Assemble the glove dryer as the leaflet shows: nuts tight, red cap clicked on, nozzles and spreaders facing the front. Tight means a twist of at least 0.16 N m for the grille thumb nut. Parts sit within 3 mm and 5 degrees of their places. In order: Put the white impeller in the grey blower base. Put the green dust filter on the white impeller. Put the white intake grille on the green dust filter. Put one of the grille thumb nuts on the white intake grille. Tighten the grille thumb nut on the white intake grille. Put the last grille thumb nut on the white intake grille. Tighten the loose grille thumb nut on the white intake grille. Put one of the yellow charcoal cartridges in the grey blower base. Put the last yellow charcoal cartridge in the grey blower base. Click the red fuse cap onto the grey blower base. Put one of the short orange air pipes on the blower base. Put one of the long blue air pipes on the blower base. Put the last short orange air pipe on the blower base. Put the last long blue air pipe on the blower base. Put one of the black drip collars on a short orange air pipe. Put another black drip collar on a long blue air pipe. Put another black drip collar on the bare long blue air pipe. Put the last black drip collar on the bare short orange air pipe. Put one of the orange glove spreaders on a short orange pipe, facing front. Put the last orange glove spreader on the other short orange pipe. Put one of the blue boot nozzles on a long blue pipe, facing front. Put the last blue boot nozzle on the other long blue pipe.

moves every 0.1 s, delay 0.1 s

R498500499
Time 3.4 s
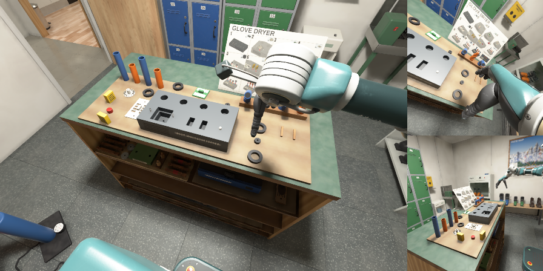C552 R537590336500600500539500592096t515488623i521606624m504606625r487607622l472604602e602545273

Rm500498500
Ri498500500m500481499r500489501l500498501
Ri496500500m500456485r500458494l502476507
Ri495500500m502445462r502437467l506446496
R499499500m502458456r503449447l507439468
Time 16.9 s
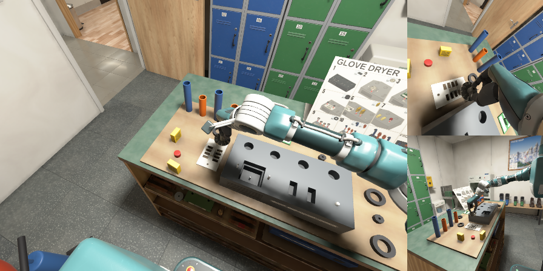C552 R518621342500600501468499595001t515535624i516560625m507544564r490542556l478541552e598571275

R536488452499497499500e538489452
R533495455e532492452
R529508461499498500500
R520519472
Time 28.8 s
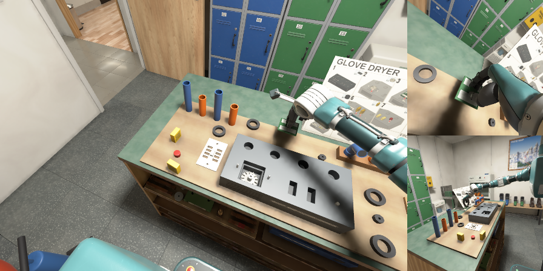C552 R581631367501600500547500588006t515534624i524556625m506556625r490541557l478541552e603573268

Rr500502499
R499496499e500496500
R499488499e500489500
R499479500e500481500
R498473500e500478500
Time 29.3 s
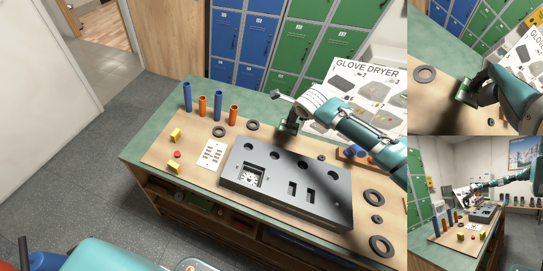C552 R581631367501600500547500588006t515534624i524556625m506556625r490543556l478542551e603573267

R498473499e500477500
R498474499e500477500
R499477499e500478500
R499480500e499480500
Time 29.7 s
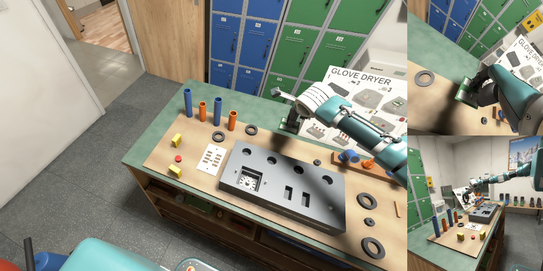C552 R581629367501600500547500588006t515534624i524556625m506556625r490543556l478542551e603571268

R499479500e499480500
R498478500e499479500
R498477499e500478500
R498479499e500479500
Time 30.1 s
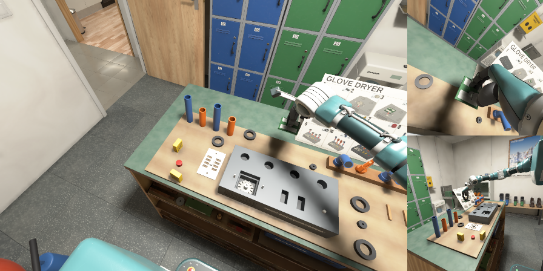C552 R581629367501600500547500588006t515534624i524556625m506556625r490543556l478542551e603572268

R499482499e500482500
R499489499e499486500
hold
hold
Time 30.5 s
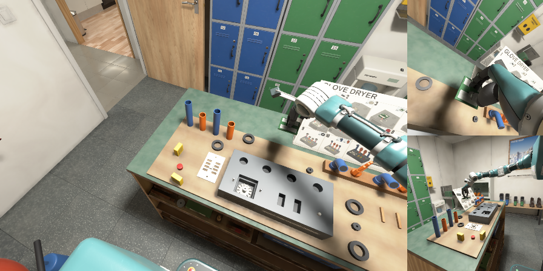C552 R581630367501600500547500588006t515534624i524556625m506556625r490543556l478542551e603572268

hold
hold
hold
R490501490501499500500
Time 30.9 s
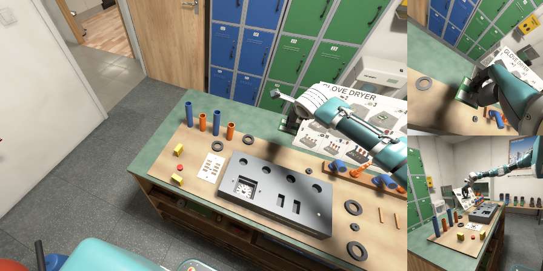C552 R581631367501600500547500588006t515534624i524556625m506556625r490543556l478542551e603572268

R481504479
R471508467502498501500
R465510459502498501500t503519493
R460512454502498501500e508512481
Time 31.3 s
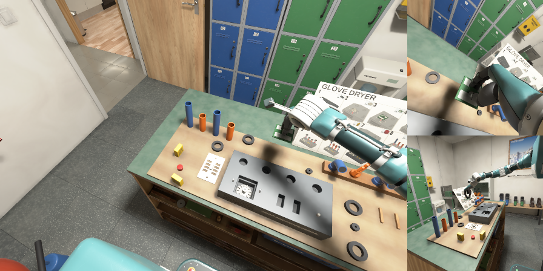C552 R573633358500600502546498589006t515534624i524555625m506556625r490543556l478542551e606574263

R458513453502498500500e506511484
R458513453502498501500e504512486
R458513453502497501500e501515488
R459513453502497501500e499517489
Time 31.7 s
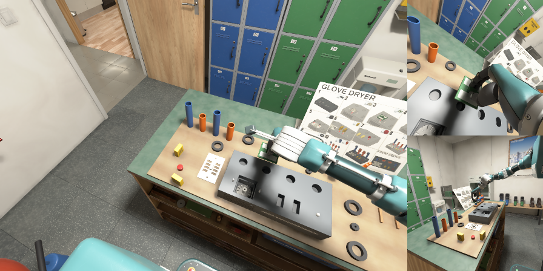C552 R559638341499600506544495590006t515534624i524556625m506556625r490543556l478542551e608580257

R458514454502498501500e496519492
R461517457502498501500e493521494
R466520462502498500500e492522494
R478522475e493518495
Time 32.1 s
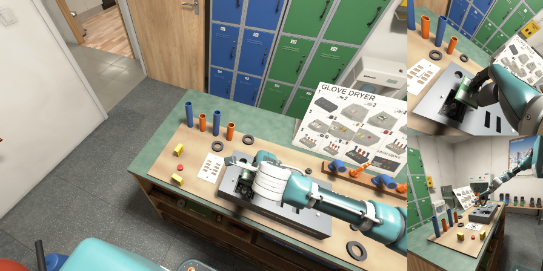C552 R542645321497599510540492591006t515534624i524556625m506556625r490543556l478542551e607588253

R490520489
R497514498
R499507499
R498502499
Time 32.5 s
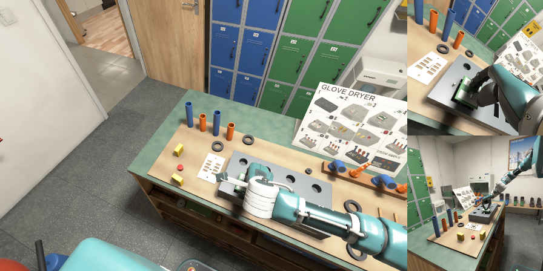C552 R538652317497599510540492591006t515534624i524556625m506556625r490543556l478542551e604594252

hold
hold
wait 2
R499501500500500501500
R499503500501500501500
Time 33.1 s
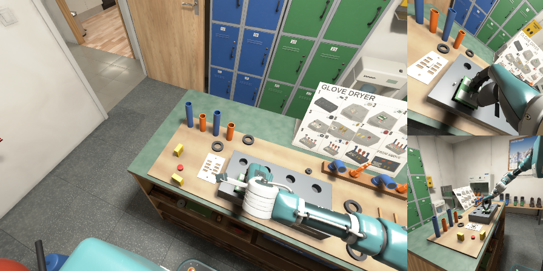C552 R538652317497599510540492591006t515534624i524556625m506556625r490543556l478542551e604594252

R499505500501501501500
R499506500
R499506500501501500500
R499505500501501500500
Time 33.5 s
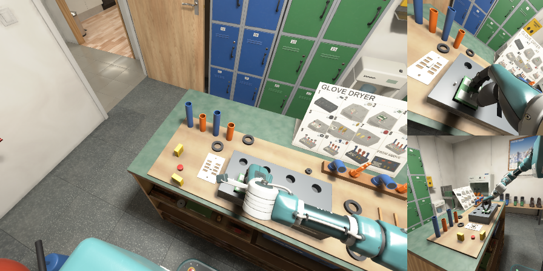C552 R538654317496599511541492591006t515534624i524556625m506556625r490543556l478542551e604595251

R498504498i497489496
R499502497
R499503496
R500504498498500499500
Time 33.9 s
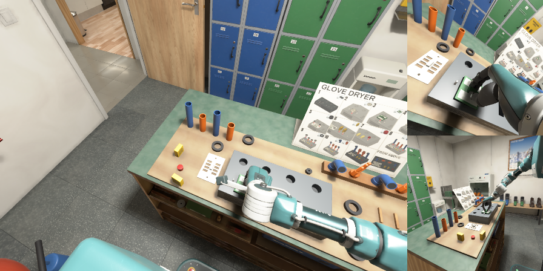C552 R538656317496599512541491591006t515534624i523556625m506556625r490543556l478542551e604596250

R499505500497500499500
R498505500496500499500
R498505500496500499500
R498504500
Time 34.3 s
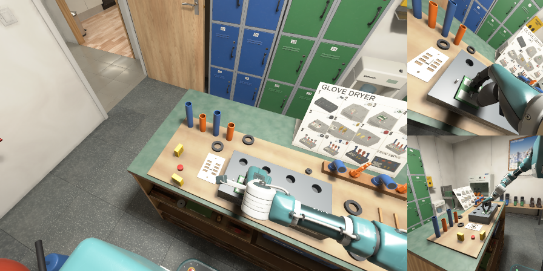C552 R538658316497600508541494591006t515535623i523556626m506557625r490543556l478542551e603596251

R498502499499500499500
hold
hold
R498503500498500499500t503517494
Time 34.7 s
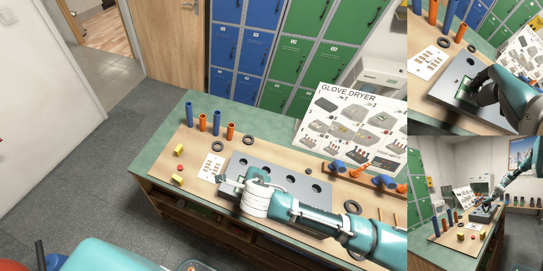C552 R538659317498600506541495591006t515535623i523556626m506557625r490543556l478542551e602597252

R498506501497500499500
R498508501497500499500e497499506
R498508500498500499500
R498506500
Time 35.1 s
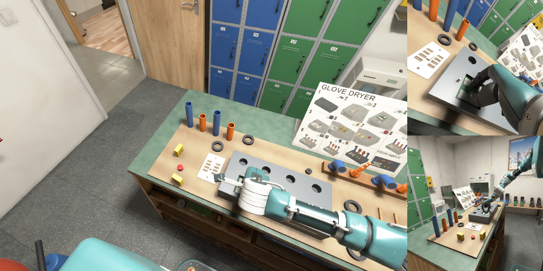C552 R538661317499600503541498591006t515535624i523556626m506557625r490543556l478542551e601597253

hold
hold
hold
R499499500t502509497i499494498m500496498
Rt500501500i500500501m500499500
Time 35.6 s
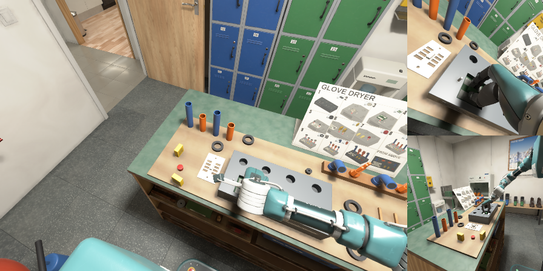C552 R538662317499600502541498591007t515534624i523556626m506556625r490543556l478542551e601597254

R499498500t500499500i500501500m500501500
R499498499t500499500i500502500m500502500
R499498499t500499499i500502499m500503499
R499496499t500498500i500503500m500503500
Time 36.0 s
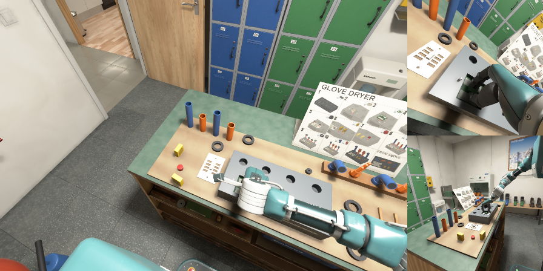C552 R538662317499600502541498591011t515532624i523558626m506558625r490543556l478542551e601597254

R499486500t500494500i500509500m500507500r500499504l500499502
R498476500500499500500t500495501i500508500l501497503
R494468503500494500500t500498500m500505500r500498507l501498505e507484506
R491467507500489499500l500499503e508480509
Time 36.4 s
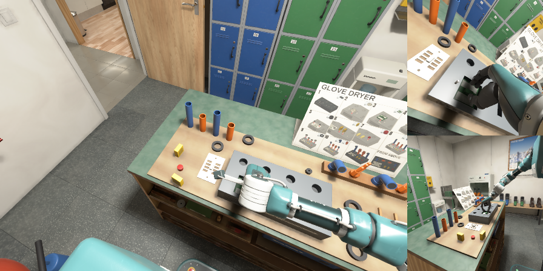C552 R538655317499600502540498592023t515527624i523566626m506565625r490542560l479539554e602595254

R487475511500482499500r500501503l500500502e506480510
R484485513500478500500i500499499r500500502l500500502e505483507
R482495515499475500500i500499500r500500502e503485508
R481499517500473500500e501486509
